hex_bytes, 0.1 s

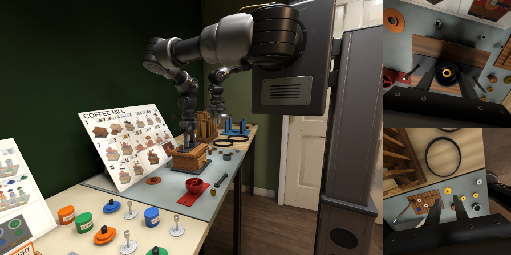R 155 195 1135, 0 100 0, 87 0 -49, 29. L -21 252 858, 0 100 0, 43 0 90, 55. Base. Camera 1227, -1 19 98, 100 4 0

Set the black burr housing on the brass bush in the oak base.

800800800800800800BB88008008008008008005DB800800800
